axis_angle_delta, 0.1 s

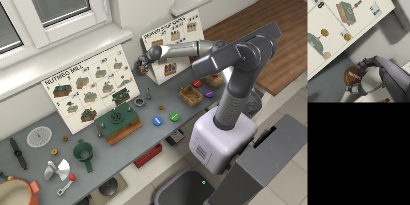R 639 -115 119, 1 0 -100, 100 -4 1, 44, tips 13 10 105, 20 66 105, 4 66 105, -8 34 49. Base. Camera -118 421 1019, 47 -38 -79, -63 -78 0

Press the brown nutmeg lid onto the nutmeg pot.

position: -4.1 -4.2 2.2; rotation: -0.04 0.15 -0.99 4.1; gripper: 2.9; thumb: 0.4 4.0 -1.3; index: -0.2 -2.2 -0.5; middle: 0.0 -1.9 -0.6; ring: 0.0 0.0 -0.1
base: 0.0 0.0 0.0
